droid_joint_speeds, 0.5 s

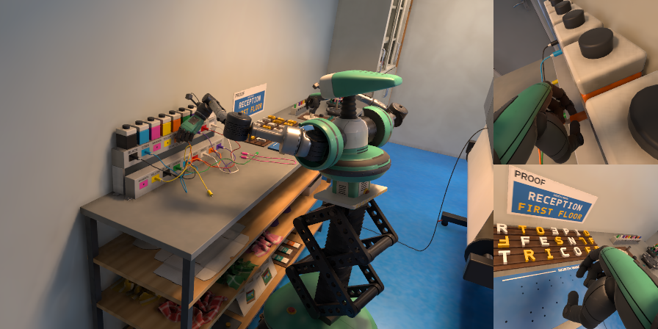R joints 136 89 -105 127 67 -76 67, 491 -342 222, 24 12 -96, 89 -42 17, 13, tips 18 27 106, 17 67 108, 6 43 74, -10 40 66, -21 39 60. L joints 110 44 -99 72 59 -105 137, 630 401 140, 31 10 -95, 32 -95 0, 0, tips 16 -38 105, 18 -59 108, 6 -45 63, -10 -43 56, -22 -42 51. Torso joints 210. Base. Camera -709 1402 756, 63 -68 -39, -70 -70 9

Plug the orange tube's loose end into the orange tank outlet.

[0.00, 0.00, 0.00, 0.00, 0.00, 0.00, 0.00, 0.86, 0.000, 0.000, 0.000, 0.000, 0.000, 0.000, 0.000, 0.000, 0.000, 0.000, 0.000, 0.000, 0.000, 0.000, 0.000, 0.00, -0.02, 0.00, -0.03, 0.00, 0.01, -0.01, 0.90, -0.007, 0.057, 0.027, -0.011, -0.056, 0.026, 0.000, 0.002, 0.004, 0.000, 0.002, 0.002, 0.000, 0.000, 0.000, 0.000, -0.001, 0.000, 0.001]
